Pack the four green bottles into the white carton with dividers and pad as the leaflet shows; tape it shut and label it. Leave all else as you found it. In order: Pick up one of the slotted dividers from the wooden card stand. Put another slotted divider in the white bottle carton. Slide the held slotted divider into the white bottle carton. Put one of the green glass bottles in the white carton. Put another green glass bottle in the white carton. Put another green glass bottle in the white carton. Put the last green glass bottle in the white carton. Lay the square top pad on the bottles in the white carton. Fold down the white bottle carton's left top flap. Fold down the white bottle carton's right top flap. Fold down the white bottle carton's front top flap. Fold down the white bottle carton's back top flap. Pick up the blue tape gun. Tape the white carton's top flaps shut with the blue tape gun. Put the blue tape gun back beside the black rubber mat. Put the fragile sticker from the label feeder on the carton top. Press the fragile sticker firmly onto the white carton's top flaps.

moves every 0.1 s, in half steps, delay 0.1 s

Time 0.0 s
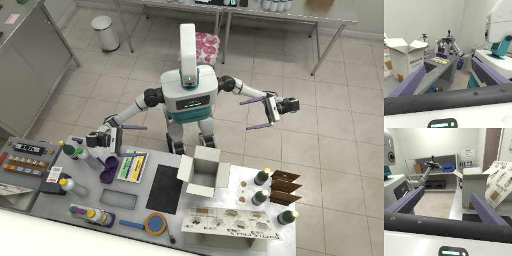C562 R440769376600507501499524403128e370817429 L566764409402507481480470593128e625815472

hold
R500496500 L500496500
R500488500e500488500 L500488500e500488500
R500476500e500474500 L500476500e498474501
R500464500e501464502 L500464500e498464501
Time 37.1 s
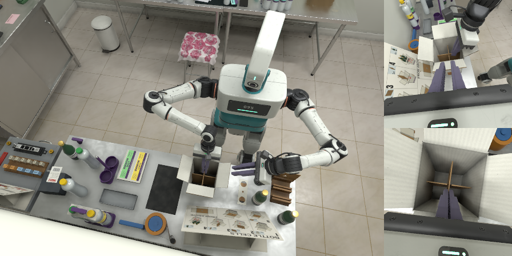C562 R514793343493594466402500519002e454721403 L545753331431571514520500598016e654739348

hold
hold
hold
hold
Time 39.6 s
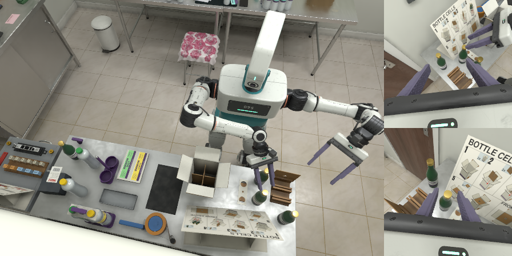C562 R586773318522571433405500468052e498711378 L639740324450572451431500572100e708743403

L560492503500484500500
L519498499
hold
L497500499500500500500
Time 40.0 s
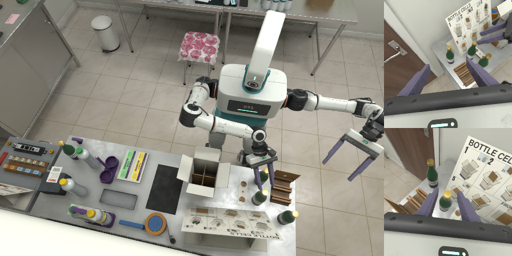C562 R586773318523570433405500468052e498711378 L650739325454571447424500565100e709744407

hold
R501506497
R503534486
R507562474
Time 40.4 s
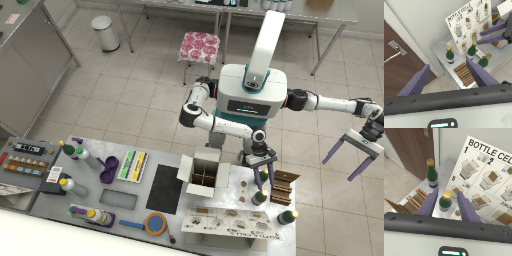C562 R586775317523570433405500468052e499712377 L650739325454571447424500565100e709744407

R508560473
R507542481e514520488
R503522491
hold
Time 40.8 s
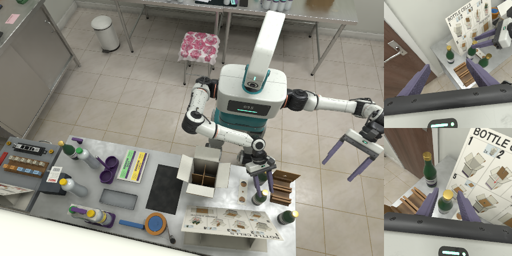C562 R587786312522571433405500468052e502718374 L650739325454571447424500565100e709744407

hold
R500498500500500500460
R500498500500500500460
R500500500500500500460
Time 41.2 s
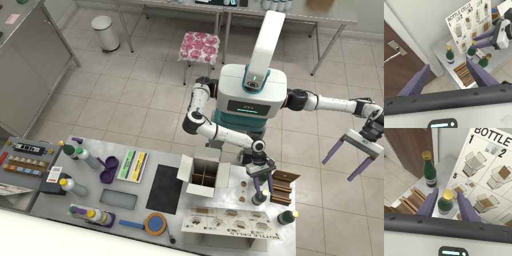C562 R587787312523571433405500468050e502718374 L650739325454571447424500565100e709744407

R500500500500500500460
hold
hold
R500496500
R498472501
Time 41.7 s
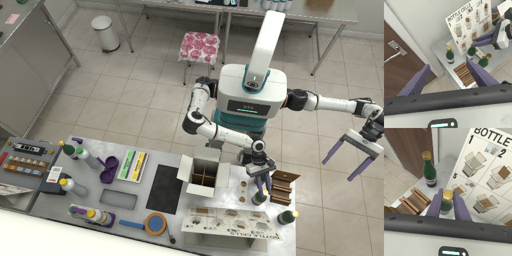C562 R587787312523571433405500468027e502718374 L650739325454571447424500565100e709744407

R494442502
R478412503499492498500
R460400508499484498500
R451398509500480500500e427466542
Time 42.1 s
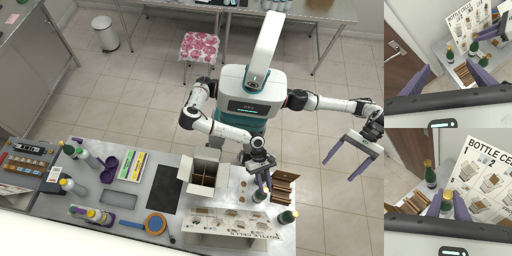C562 R582770313527571435407500462028e493712379 L650739325454571447424500565100e709744407

R452402511498480501500e433474543
R452402511497480499500e436484541
R451402509499480498500e441492538
R449402510499480498500e449498535
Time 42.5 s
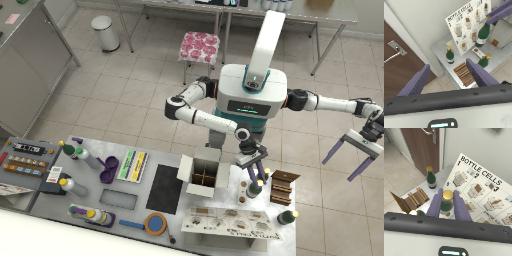C562 R571749315537571440415500448028e479708388 L650739325454571447424500565100e709743407

R447404511497478499500e455502530
R446406513498476501500e460504527
R442410515500476500500e468504524
R436418519499474498500
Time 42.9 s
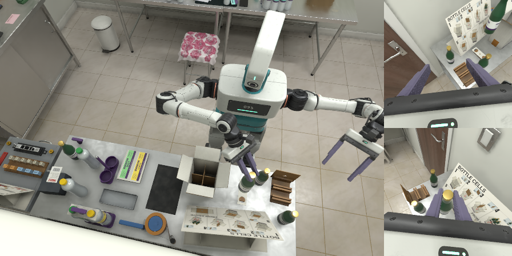C562 R559729319547571448425500433028e470709394 L650739325454571447424500565100e709744407

R427428520497470499500
R415456521500466500500
R406482522500466500500
R402506520499466498500
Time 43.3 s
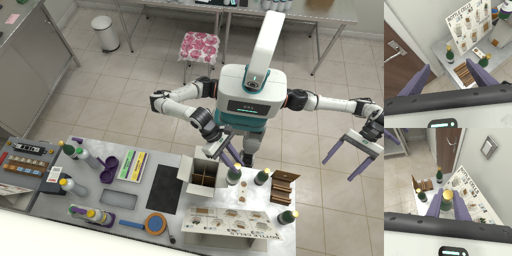C562 R541719323559571461444500417028e462714398 L650739325454571447424500565100e709744407

R402524520499468498500
R417544517500474500500
R439554513501480502500
R468538507
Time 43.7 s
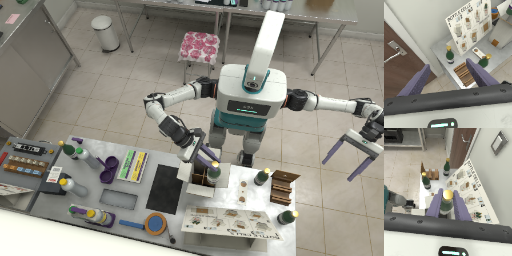C562 R522727327566571474463500407027e455724401 L649739325454571447424500565100e709744407

R492512503500498500500
hold
hold
R503516501
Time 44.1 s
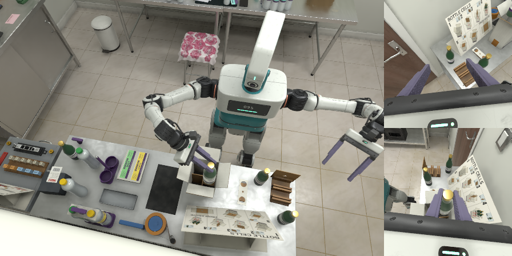C562 R521729328566571474464500407027e454725402 L650739325454571447424500565100e709744407

R506534498e490512509
R508546497
R505548497
R502550496
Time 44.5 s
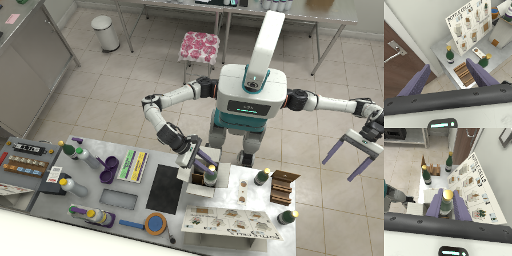C562 R523739327566571474463500407027e451729403 L650739325454571447424500565100e709744407

R502548496
R502548499
R499550503
R498564504
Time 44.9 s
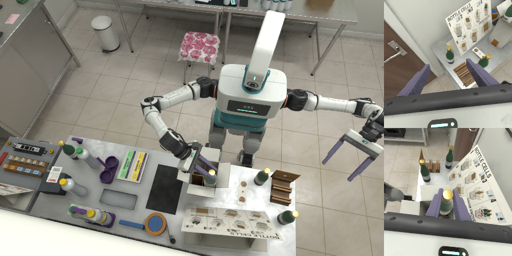C562 R523751326566571474463500407027e449735405 L650739325454571447424500565100e709744407

R498582504
R498590504
R498588504e488530518
R498582504e492524513
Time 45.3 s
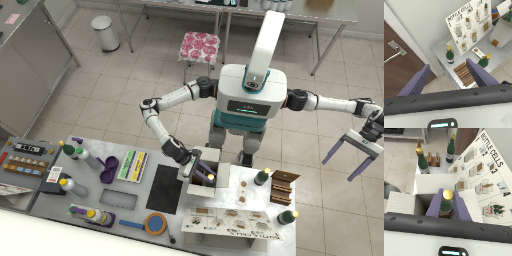C562 R523771327566571474463500407027e446743409 L649739325454571447424500565100e709744407

R498574504e493522512
R499556503
R501538502500500500510
R500516500500500500505
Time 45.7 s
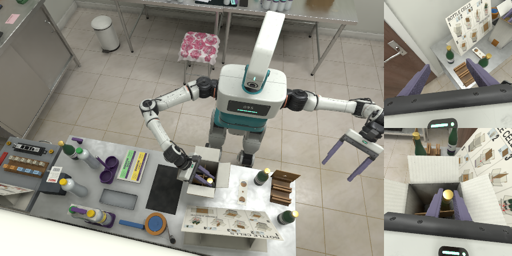C562 R523785327566571474463500407027e445747411 L649739325454571447424500565100e709744407

R498502501
hold
hold
hold
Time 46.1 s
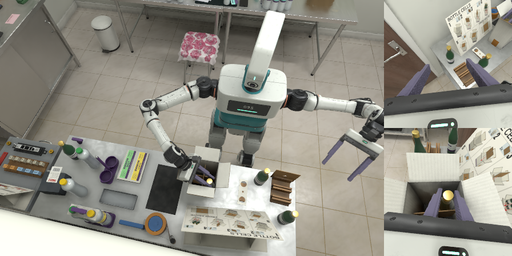C562 R523785327566570474463500407032e445747411 L650739325454571447424500565100e709744407

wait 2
R497458502
R498416504500500500503
R517412508
R541428511500498500505
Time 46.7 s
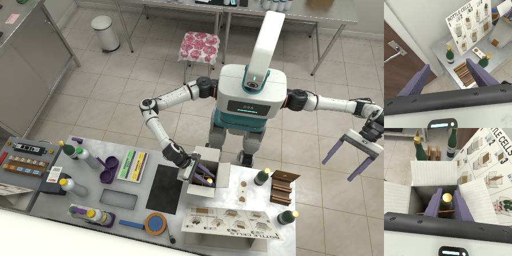C562 R523773328566570474463500407032e446743410 L650739325454571447424500565100e709744407

R567448513
R586466517500500500503
R596478520
R597488519500500500505e525474466
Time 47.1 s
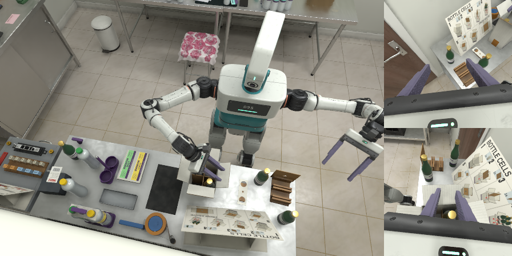C562 R539763331566571474464500407040e450738403 L650739325454571447424500565100e709744407

R596502520
R594516521500500500505
R594526521
R591528521
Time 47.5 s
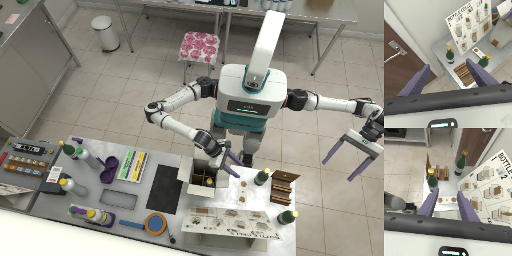C562 R560764335565571474464500407050e458734394 L650739325454571447424500565100e709744407

R591530521
R592528522
R592526522e554482459
R586524519e556482462
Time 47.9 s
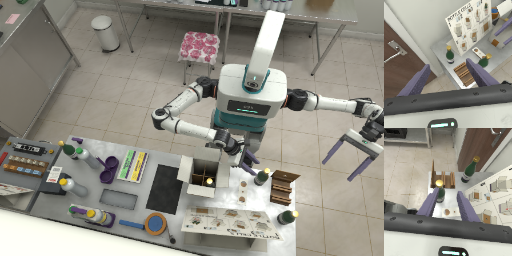C562 R581771340565571474464500407050e469731384 L650739325454571447424500565100e709743407

R552514513e536490478
hold
hold
hold
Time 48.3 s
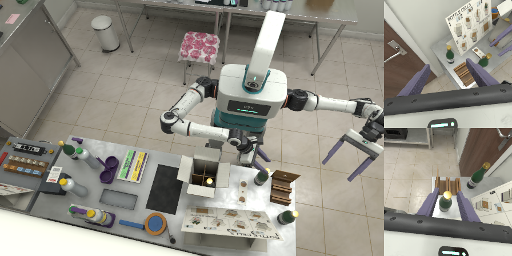C562 R590773343565571474464500407050e474729381 L650739325454571447424500565100e709744407

R510534493
R519566489
R520564491
R517542493
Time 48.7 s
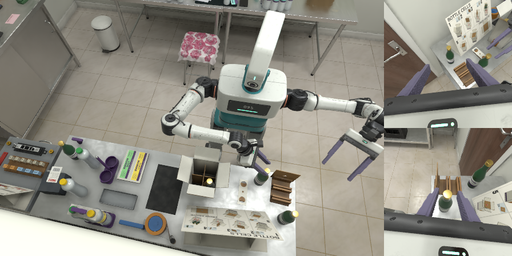C562 R593783341566571474464500407050e477734378 L650739325454571447424500565100e709744407

R509522496
hold
R500500500
R500498500500500500460
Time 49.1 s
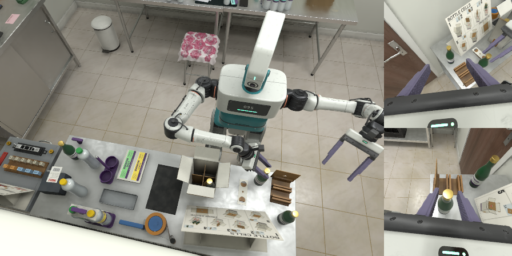C562 R595787340566571474464500407050e478736378 L650739325454571447424500565100e709744407

R500498500500500500460
R500500500500500500460
hold
R500500500500500500460
R500500500500500500472
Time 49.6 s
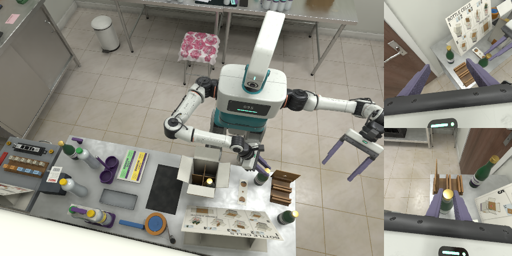C562 R595787340566571474464500407028e478736378 L650739325454571447424500565100e709744407

R500496500
R497472499
R494440499
R479414502499498498500
R462400504499496498500
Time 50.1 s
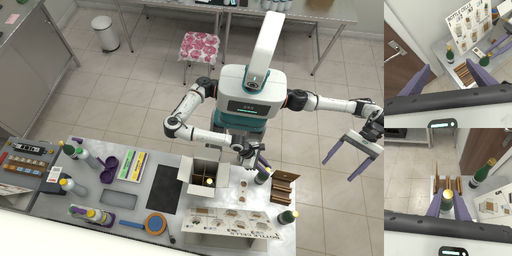C562 R593778340565571475464500407027e476732379 L650739325454571447424500565100e709744407

R453396505499496498500e467466530
R452398504499494498500e471468529
R452400504497494499500e475474527
R452400504497494499500e481472525
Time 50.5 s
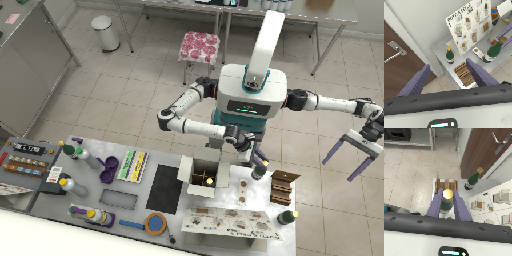C562 R583757342567571478468501405027e470725385 L650739325454571447424500565100e709744407

R450400505499496498500
R447402504499496498500
R442408503499494498500
R436412502500492500500
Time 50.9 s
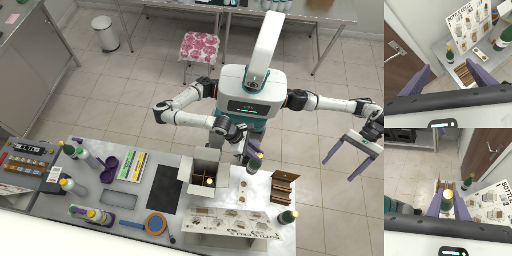C562 R572735343568571480472500404027e467720390 L650739325454571447424500565100e709744407

R426422502500492500500
R417434503497492499500
R405458502497490499500
R396484500499488498500
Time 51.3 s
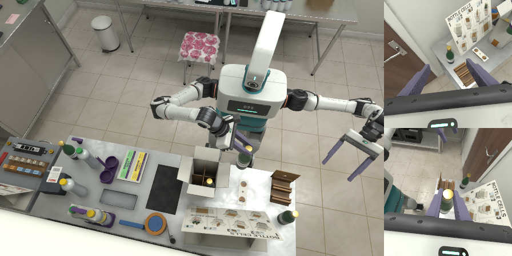C562 R554720343569571485479500402027e463718394 L650739325454571447424500565100e709744407

R392504498502486499500
R397518497500482500500e473524518
R415540499500480500500e476530514
R438558501500482500500e476538514
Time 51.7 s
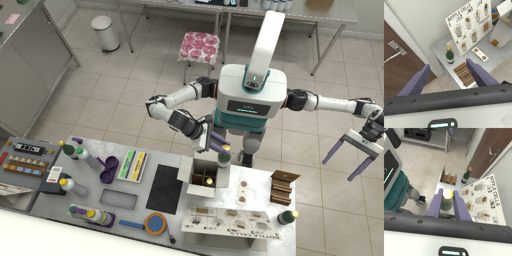C562 R532722343570571493491500400027e457724398 L649739325454571447424500565100e709744407

R468542500500490500500
R490512500
hold
hold
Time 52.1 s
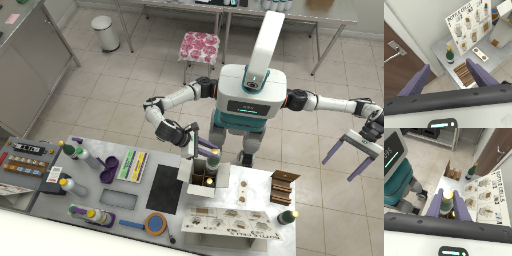C562 R525729343571571498498500400027e455728399 L650739325454571447424500565100e709744407

R499518498
R500538500
R501546502
R505546504
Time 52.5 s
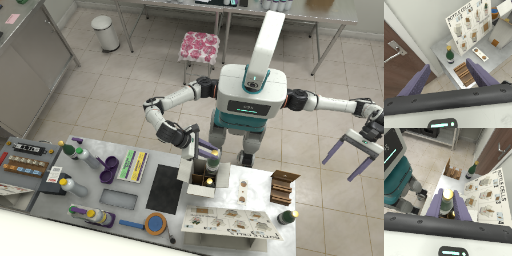C562 R526735343571571498497499400027e453732401 L649739325454571447424500565100e709744407

R506548506
R505548504
R501548502
R500552500
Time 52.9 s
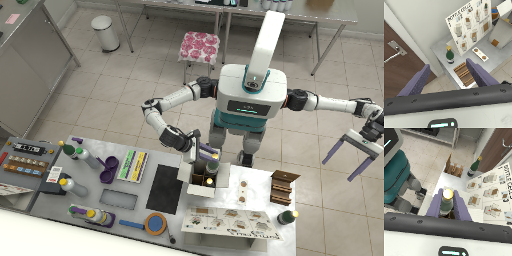C562 R527747344570571498497500400028e450738403 L650739325454571447424500565100e709744407

R498566501
R497580499
R497588499e488532518
R497588499e488526518
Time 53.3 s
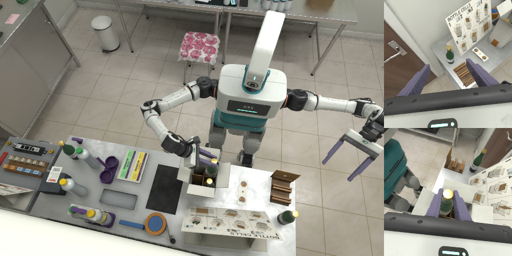C562 R526763343571571497497499400027e447745407 L649739325454571447424500565100e709744407

R497582499
R497574499
R497556499
R498538501501500502510
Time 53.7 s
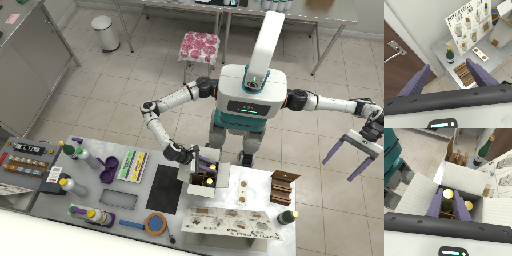C562 R526782343571571498497500400027e445751410 L650739325454571447424500565100e709744407

R501516502500500500505
R499502503
hold
hold
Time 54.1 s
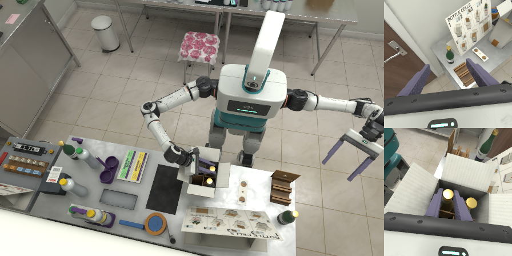C562 R526785343571570498497499400032e445752411 L650739325454571447424500565100e709744407

R500502500
hold
hold
hold
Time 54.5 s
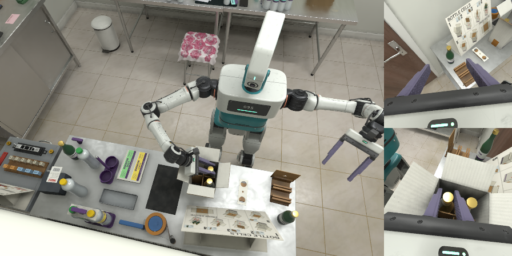C562 R526785343571571498497500400032e445752411 L650739325454571447424500565100e709744407

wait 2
R496454501 L472506466502486499490
R493410500501500502506 L445512433503472498481
R490412500501508502500 L433516422503470498500
R491434504502518503515 L435514421502468499474e463472416
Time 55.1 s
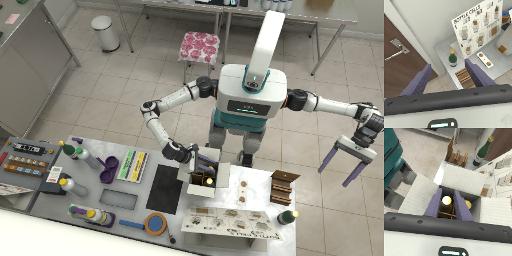C562 R525771343570571496495500400032e446747409 L640741313464573442415500552081e705741394

R490450507502528506500 L436514423500468500500
R490464507502534506514 L437512424499468498486
R490472507502534506500 L436514423499468498500
R487472506503534508513 L436514423497468499500
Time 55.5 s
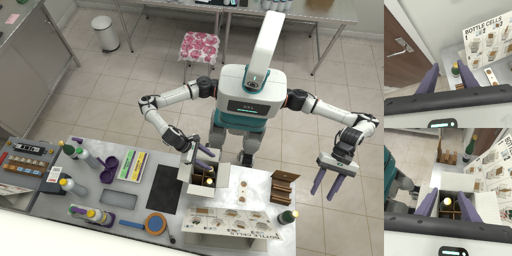C562 R522762345564575481471501404057e443742416 L626744296480574435405500530052e693735374

R488470508503536505500 L436514423496468501500
R490470509501536502514 L437512424496468501500
R488470508498536501500 L437512424496468501500
R487470506498536501514e495478525 L440512429494470502500
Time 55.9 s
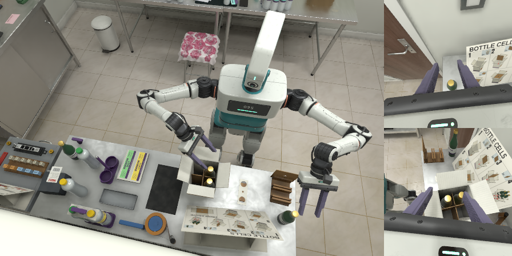C562 R520755347554577465445500416084e441738422 L611747280496572431400500506052e674731358

R488470508500536500500e495478525 L464508457496482501500
R490470509498536501500 L490504485497494499500
R490470509497536499500
R488468508495536496500
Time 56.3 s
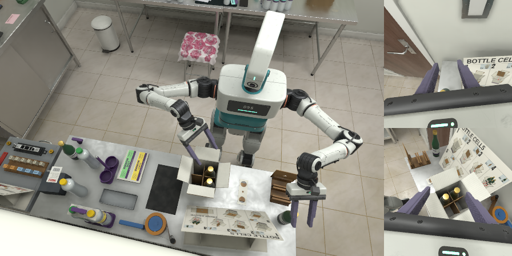C562 R517748348542576450424499435098e440734426 L607748274502571430400500498052e666730355

R486470507494536494500
R487470509494536494503
R487468509495536496500
R488470508495532496500
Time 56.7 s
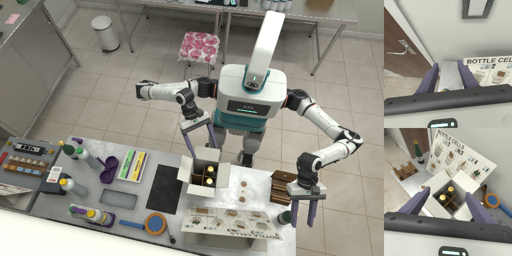C562 R514741350528572436409499459098e441731428 L607748274501571429400500498052e667730355

R493482504498520497500 L500500500
hold
R500500500500500500500
hold
hold
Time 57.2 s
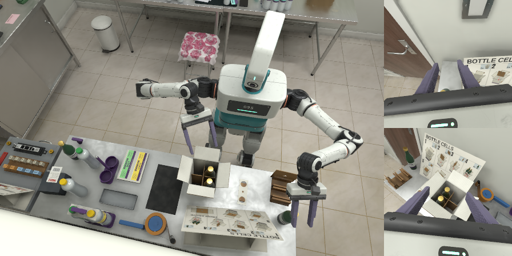C562 R513739351523571433406500467101e441729428 L607748274501571429400500498052e667730355

hold
B500500499
B500500495
B500500489
B500500483
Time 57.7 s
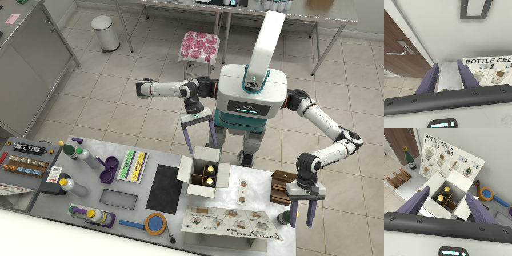C562 R512739352522571433405500469101e441729430 L604748273500571429400500500052e665730353

B500500478
R498500501 L497500499 B500500472
B500500467
B500500462
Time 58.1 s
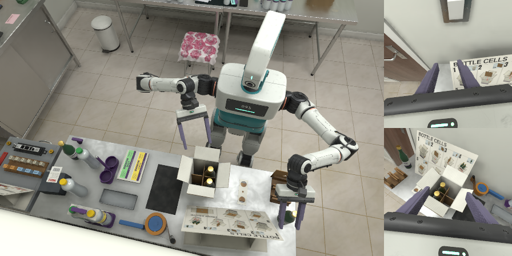C562 R504739358516571431403500477101e440729442 L589748272494571430400500508052e657730346

B500500457
B500500452
B500500447
L498500501 B500500443
